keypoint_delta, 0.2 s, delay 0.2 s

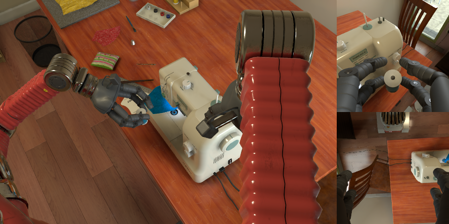R 96 508 261, 0 100 0, -51 0 86, 126, tips 18 -74 147, 18 74 147, -18 74 147, -18 -74 147. L -114 768 501, 80 57 -17, -21 0 -98, 18, tips 18 17 147, 18 -17 147, -18 -19 147, -18 19 147. Camera 1098, -5 84 55, 100 6 0

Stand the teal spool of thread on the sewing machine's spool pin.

R500500500 L552434505500500499500500499t500500500i500499500m500513496r500487496
